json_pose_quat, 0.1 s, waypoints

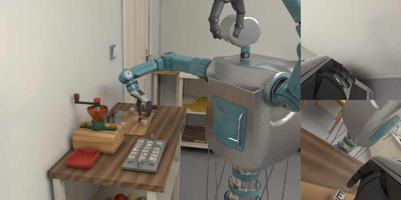R 315 -438 920, 0 0 -100, -46 89 0, 17, tips 15 25 124, 16 69 125, 6 44 74. L 451 300 1406, 0 0 -100, -100 0 0, 45, tips 15 -17 124, 21 -77 125, 4 -77 125. Base. Camera 985 899 1471, -45 -84 -30, -89 47 1
{"right": {"position": [0.315, -0.438, 0.920], "rotation": [0.002, -0.239, 0.971, 0.001], "gripper": 0.017, "thumb": [0.015, 0.025, 0.124], "index": [0.016, 0.069, 0.125], "middle": [0.006, 0.044, 0.074]}, "left": {"position": [0.451, 0.300, 1.406], "rotation": [0.000, -0.707, 0.707, 0.000], "gripper": 0.045, "thumb": [0.015, -0.017, 0.124], "index": [0.021, -0.077, 0.125], "middle": [0.004, -0.077, 0.125]}, "base": [0.000, 0.000, 0.000]}

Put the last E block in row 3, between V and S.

{"right": {"position": [0.314, -0.438, 0.904], "rotation": [0.001, -0.239, 0.971, 0.000], "thumb": [0.015, 0.024, 0.124], "index": [0.016, 0.068, 0.125], "middle": [0.006, 0.044, 0.073]}, "left": {"index": [0.021, -0.077, 0.126]}}
